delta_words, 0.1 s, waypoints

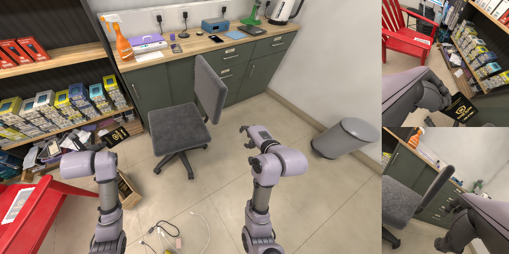R 246 497 310, -5 92 39, -11 -39 91, 31, tips 14 15 124, 23 79 126, 5 43 74, -11 40 66, -27 37 59. L -400 510 283, 12 55 82, 86 -47 19, 0, tips 15 -43 124, 21 -53 126, 5 -52 125, -12 -43 56, -28 -40 51. Base. Head -3 53. Camera 1197, 0 80 60, 100 0 0

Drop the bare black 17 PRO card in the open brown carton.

R down 37 open 1t500500500i500500500m500500500r500500500l500500500 L down 37 tipaway 0t504470485i498520491m500514492r500500500l500500501 B500500500 E496501
